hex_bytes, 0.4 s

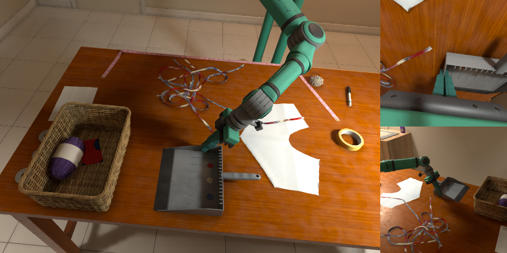R 94 770 560, -49 87 3, -7 0 -100, 2. Camera 799, 4 76 65, 100 -5 0

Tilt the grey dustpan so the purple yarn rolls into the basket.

7FF7FE7F080A7F97FCB72
